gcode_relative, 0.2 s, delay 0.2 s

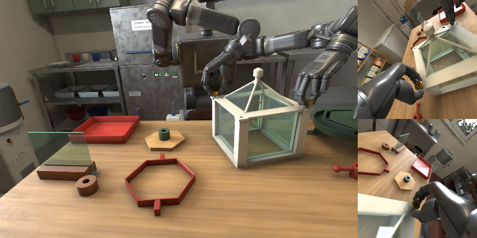R 439 -36 188, 0 0 -100, -22 -97 0, 20, tips 16 29 124, 23 65 125, 6 64 125, -10 40 63, -21 39 57. L 613 194 187, -1 0 -100, -32 95 0, 20, tips 15 -30 124, 24 -64 125, 6 -64 125, -10 -40 63, -21 -39 58. Base. Camera 1163 -196 399, -92 3 -39, 6 100 -7

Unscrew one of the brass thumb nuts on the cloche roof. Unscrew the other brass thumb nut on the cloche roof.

T1 G91 G1 X0.7 Y-0.5 Z-0.1 A0.0 B-0.1 C21.3 S4.9
T1 M100 (thumb) -0.2 1.2 -0.3
T1 M100 (index) -0.2 -1.8 -0.2
T1 M100 (ring) 0.1 0.0 -1.7
T1 M100 (little) -0.5 -0.5 -1.0
T2 G91 G1 X0.2 Y-0.8 Z-0.1 A0.2 B-0.1 C17.5 S4.3
T2 M100 (index) 0.2 1.2 -0.6
T2 M100 (ring) 0.1 0.1 -1.6
T2 M100 (little) 0.0 -1.0 -1.8
